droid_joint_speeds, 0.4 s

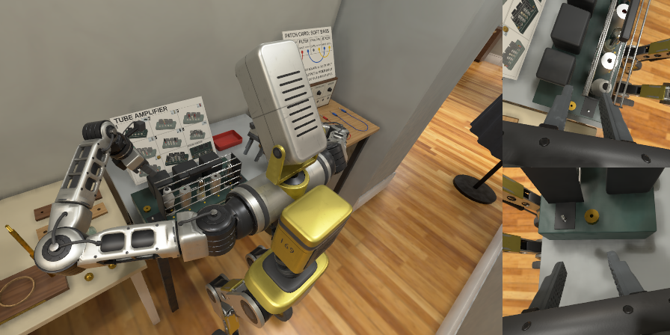R joints 48 64 -52 103 -76 80 -68, 402 -232 130, -8 54 -84, 99 16 0, 55. L joints 82 66 -64 106 -68 89 -44, 416 226 280, 3 -48 -88, -100 -5 -1, 36. Torso joints 387. Base. Camera -209 418 885, 50 -54 -68, -65 -75 12

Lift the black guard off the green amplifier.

[0.00, 0.00, 0.00, 0.01, 0.00, 0.00, 0.00, 0.50, 0.07, -0.50, -0.07, 0.37, -0.21, -0.12, 0.66, 0.67, 0.000, 0.000, 0.000, 0.000]
